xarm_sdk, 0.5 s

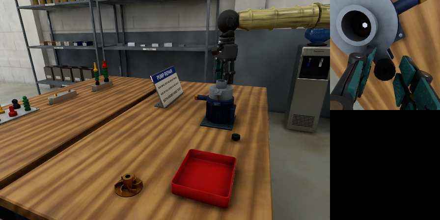R 707 -444 173, 0 -1 -100, 78 -63 1, 39. Camera 491 471 390, 46 -81 -36, -88 -48 -3
arm.set_servo_cartesian([706.6, -443.7, 173.1, 179.6, 0.7, 51.3])
arm.set_gripper_position(300)

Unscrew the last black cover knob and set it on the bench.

arm.set_servo_cartesian([706.6, -443.5, 174.4, 179.6, 0.3, 51.3])
arm.set_gripper_position(128)
